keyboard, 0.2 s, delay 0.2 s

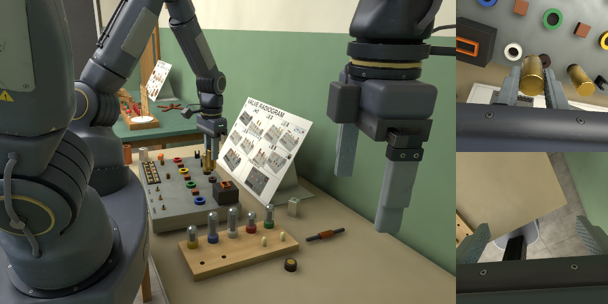R 147 164 324, 0 100 0, 1 0 -100, 110. L -49 378 981, -1 100 -1, -54 0 84, 29. Base. Camera 538, 0 35 94, 100 -1 0

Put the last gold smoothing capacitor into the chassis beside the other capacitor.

L> f7 w3 q1 x6
